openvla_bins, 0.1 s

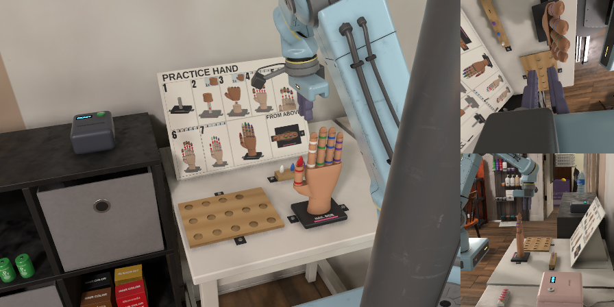R 159 -92 823, 15 85 51, 27 46 -84, 14. Base. Camera 608, -3 -86 -51

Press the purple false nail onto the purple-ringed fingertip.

133 132 150 129 126 131 50 128 128 128
